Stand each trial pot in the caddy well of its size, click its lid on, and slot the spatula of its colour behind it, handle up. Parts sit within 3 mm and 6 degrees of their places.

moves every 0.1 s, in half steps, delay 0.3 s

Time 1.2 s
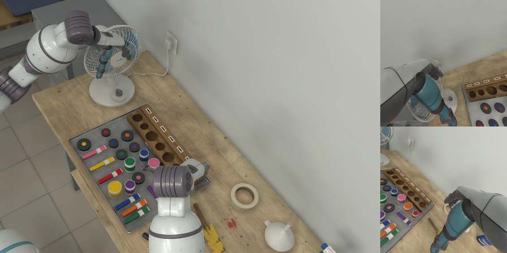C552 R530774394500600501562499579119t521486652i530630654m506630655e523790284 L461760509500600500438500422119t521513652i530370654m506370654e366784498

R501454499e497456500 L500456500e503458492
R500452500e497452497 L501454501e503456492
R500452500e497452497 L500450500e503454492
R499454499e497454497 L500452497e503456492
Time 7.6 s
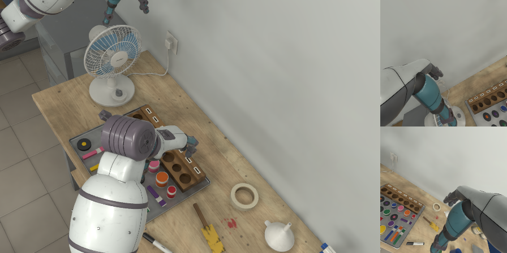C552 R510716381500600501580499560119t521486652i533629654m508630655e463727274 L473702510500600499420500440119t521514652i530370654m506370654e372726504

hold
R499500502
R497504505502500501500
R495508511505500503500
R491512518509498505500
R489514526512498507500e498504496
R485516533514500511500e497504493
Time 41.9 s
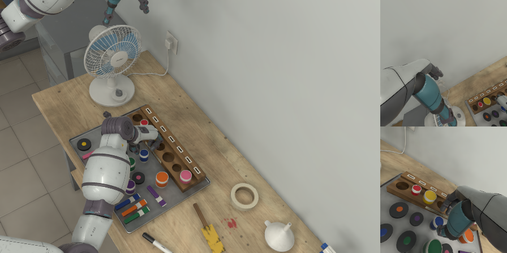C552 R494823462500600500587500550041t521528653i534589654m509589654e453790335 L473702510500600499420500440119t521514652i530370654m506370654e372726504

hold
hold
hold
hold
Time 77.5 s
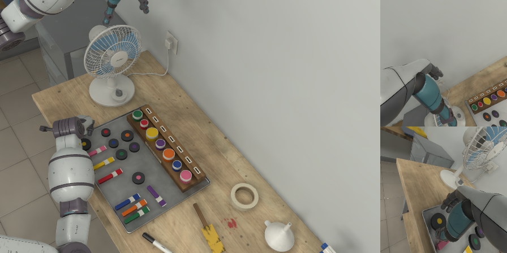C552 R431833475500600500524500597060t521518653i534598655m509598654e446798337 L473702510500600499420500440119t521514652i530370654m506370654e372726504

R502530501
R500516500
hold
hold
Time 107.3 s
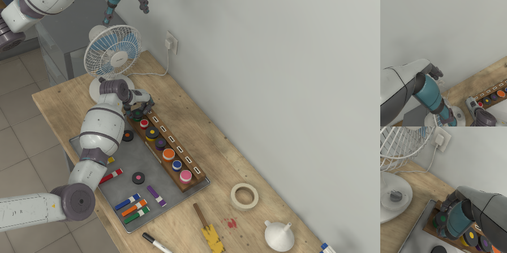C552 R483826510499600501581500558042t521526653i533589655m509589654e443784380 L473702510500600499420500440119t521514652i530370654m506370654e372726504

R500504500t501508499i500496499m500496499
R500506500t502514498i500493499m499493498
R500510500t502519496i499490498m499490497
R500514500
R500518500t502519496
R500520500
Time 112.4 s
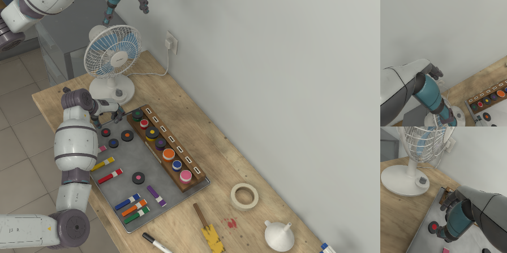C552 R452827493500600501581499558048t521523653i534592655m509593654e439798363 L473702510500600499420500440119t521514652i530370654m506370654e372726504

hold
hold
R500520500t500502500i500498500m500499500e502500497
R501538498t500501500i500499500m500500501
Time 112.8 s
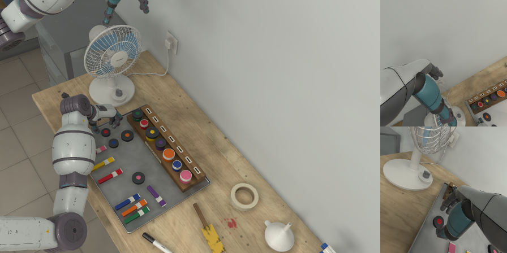C552 R451833492499600501581500558048t521523653i534592655m509593654e437800362 L473702510500600499420500440119t521514652i530370654m506370654e372726504

R501542498t500504500i500497500m500498500
R500530500500500500500t500501500m500499500
R500514500i500499500
R498508499t500504499i500498499m500497499
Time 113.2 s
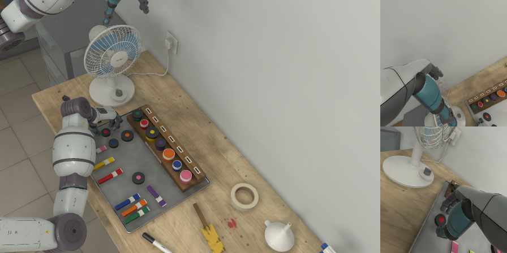C552 R451838492499600500581501558047t522524653i534591655m509592655e437801361 L473702510500600499420500440119t521514652i530370654m506370654e372726504

Rt500508499i499496499m500495499
Rt500510498i499494499m500495499
hold
Rt501508499m500498500
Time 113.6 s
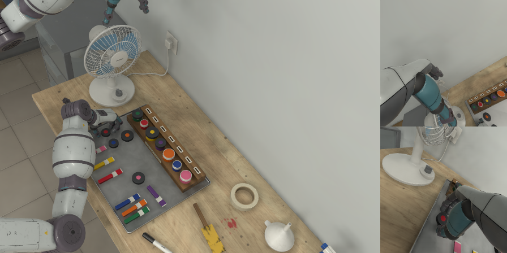C552 R451840492499600501581500558042t522527653i534590654m509590654e436802361 L473702510500600500420500440119t521514652i530370654m506370654e372726504

Rt500501500i500498500m500499500
R501498498
R503484499m500499500
R506462501t500502500
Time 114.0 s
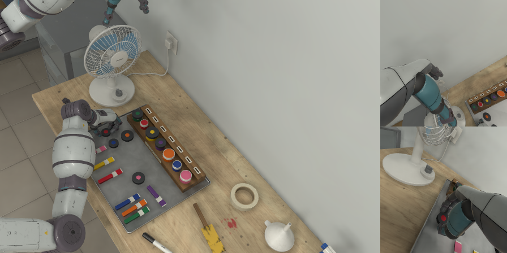C552 R451840492499600501581500558033t521532652i533586654m509586654e436802361 L473702510500600499420500440119t521514652i530370654m506370654e372726504

R514436504i500498500
R529426506t501503500m500498500
R550428510e532458517
R572442513t501504500i500497500
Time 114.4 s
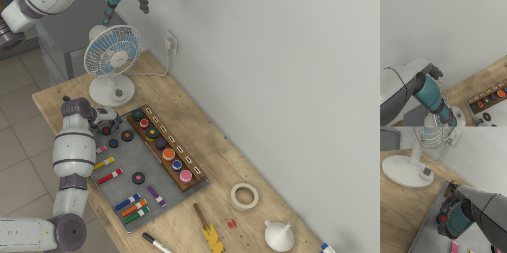C552 R451835492499600500581500558034t521531652i533586654m509586654e437801361 L473702510500600499420500440119t521514652i530370654m506370654e372726504

R588458516
R595480518m500498500
R599494518t500505499i500496499m500497499
R597500517e519468514
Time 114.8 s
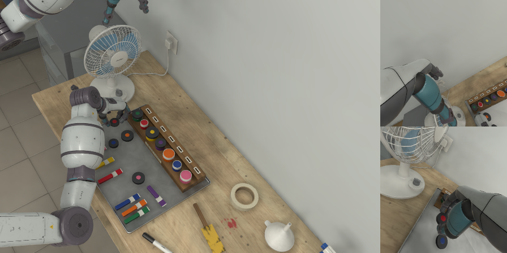C552 R462821494499600500581500558033t522532653i534585655m509586654e443794364 L473702510500600500420500440119t521514652i530370654m506370654e372726504

R589504515e518470513
R573508511
R549510509
R527512505
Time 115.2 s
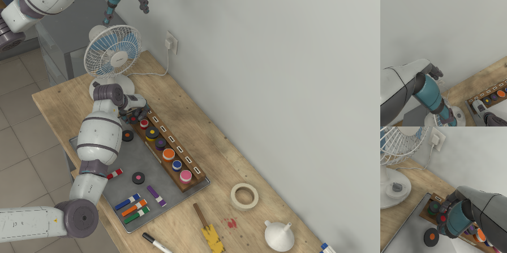C552 R482820498499600499581502558032t522532653i534584654m509585654e447787368 L473702510500600500420500440119t521514652i530370654m506370654e372726504

hold
R503504499
hold
hold
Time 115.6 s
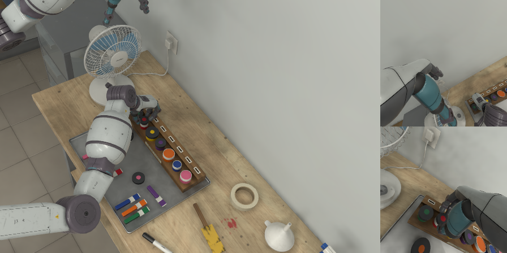C552 R491822499499600500581501558032t521532653i534584654m509585654e448784371 L473702510500600500420500440119t521514652i530370654m506370654e372726504

R500500500
hold
hold
R500506500501500503500
R502512501501500505500
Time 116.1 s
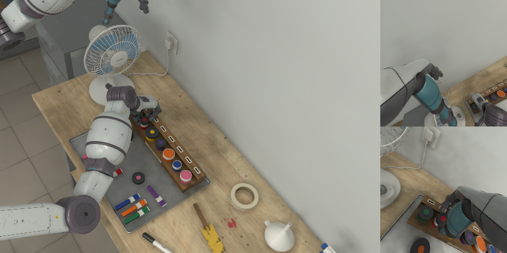C552 R491822499499600500581501558032t521532653i534584654m509585654e448784370 L473702510500600499420500440119t521514652i530370654m506370654e372726504

R503516499
R503516499
R500514500
R498512499
R498508499
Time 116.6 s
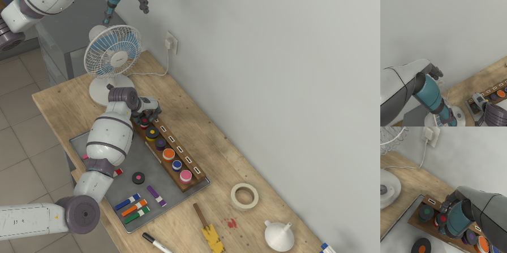C552 R491824499497600501581502558032t521532653i534584654m509585654e448784370 L473702510500600499420500440119t521514652i530370654m506370654e372726504

R500504500
hold
hold
R500504500t501508499i499496500
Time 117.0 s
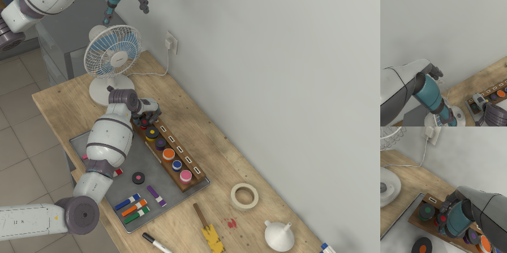C552 R491826499497600501581502558032t521532653i534584654m509585654e447785370 L473702510500600499420500440119t521514652i530370654m506370654e372726504

R500506500t502514497i499493499m500495499
R500510500t502519495i498491498m500492498
R500516500t502519495
R500520500t502519495i498490498
R501522498
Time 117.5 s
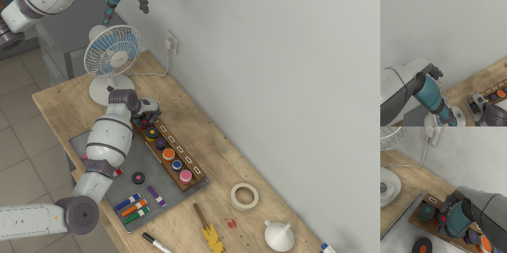C552 R491827499497600501581502558032t522532653i534584655m509584654e447785370 L473702510500600499420500440119t521514652i530370654m506370654e372726504

R503520499
R503518499
R501508498
R501498498
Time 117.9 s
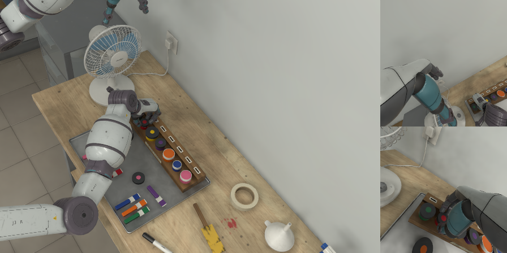C552 R491827499497600501581502558030t522533653i533584655m509584654e447786370 L473702510500600500420500440119t521514652i530370654m506370654e372726504

R503492499
R503488499
hold
R500492500t501512497i499493498m500494498
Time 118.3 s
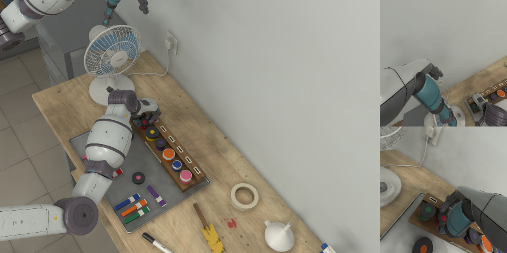C552 R491827499497600501581502558030t522533653i533584655m509584654e447786370 L473703510500600499420500440119t521514652i530370654m506370654e372727504

hold
hold
hold
hold
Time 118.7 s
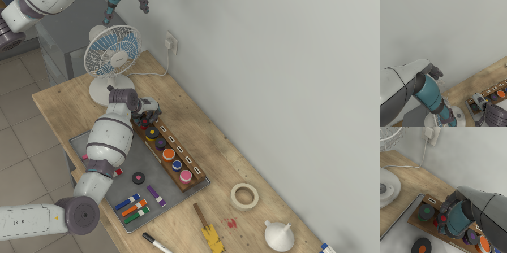C552 R491825499497600501581502558031t522533653i533584655m509584654e447785370 L473702510500600500420500440119t521514652i530370654m506370654e372726504

hold
R498500499
hold
R500508500t501510498i500494499m500495499
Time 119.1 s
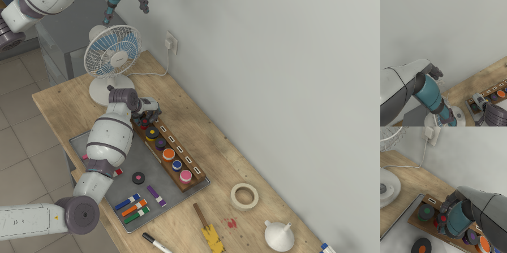C552 R491825499497600501581502558031t522532653i533584655m509584654e447785370 L473702510500600500420500440119t521514652i530370654m506370654e372726504

R500514500i500495499
R500514500t500509499m500496499
Rt500508499
hold
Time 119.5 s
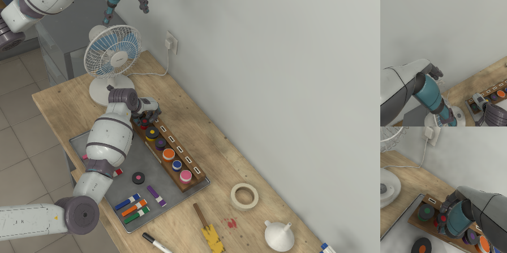C552 R491825499497600501581502558031t522532653i534584655m509584654e447785370 L473702510500600500420500440119t521514652i530370654m506370654e372726504

Rt501510498
Rt501512498m499495499
hold
Rt501506499i499497499m500498499
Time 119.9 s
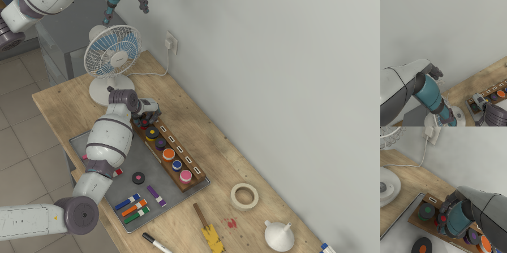C552 R491827499497600501581502558032t521531653i534583655m509584654e447786370 L473702510500600500420500440119t521514652i530370654m506370654e372726504

R500502500t500499500i500499500m501500500
Ri500501500m501501500
Rt500499500m500501500
Ri500502500m500502500
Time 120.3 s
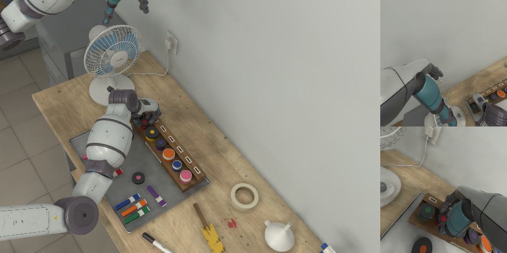C552 R491827499497600501581502558031t522532654i534583655m509584654e447786370 L473702510500600499420500440119t521514652i530370654m506370654e372726504

Rt500499500m500502500
Rt500495500i500506500m500505500
Rt500491499i500508500m500508500
Rt500490500i500510500m500510500
Rt500494500m500506500
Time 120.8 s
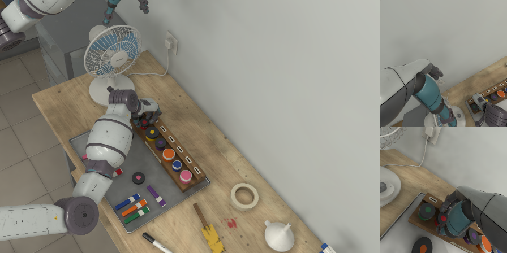C552 R491827499497600501581502558036t521529654i534586655m509587654e447786370 L473702510500600499420500440119t521514652i530370654m506370654e372726504

Rm500503500
hold
hold
hold
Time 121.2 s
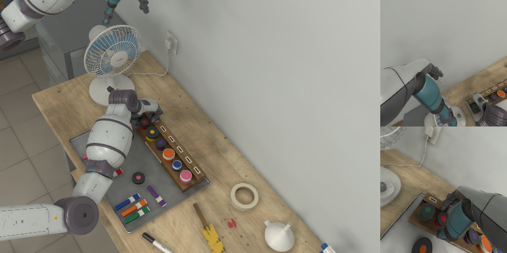C552 R491827499497600501581502558056t521520653i534596655m509596654e447786370 L473702510500600500420500440119t521514652i530370654m506370654e372726504

R500492500
R500474500e510486499
R498464499500496500500
R497468498500486500500
R490480494500476500500
R485482491500468500500
